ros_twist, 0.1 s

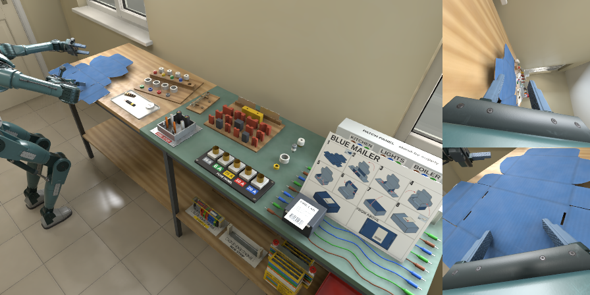R 444 -34 837, 72 44 -54, 56 -82 8, 105. L 674 204 909, 54 -84 -8, -28 -27 92, 50. Base. Camera -190 -1788 1810, 56 49 -67, 67 -75 1

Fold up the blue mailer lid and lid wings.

right_twist: {linear: {x: -0.002, y: 0.000, z: -0.004}, angular: {x: -0.04, y: -0.42, z: 0.02}}
right_gripper: {position: 0.105}
left_twist: {linear: {x: 0.007, y: -0.006, z: 0.005}, angular: {x: 0.00, y: 0.00, z: 0.00}}
left_gripper: {position: 0.050}
cmd_vel: {linear: {x: 0.000, y: 0.000}, angular: {z: 0.00}}
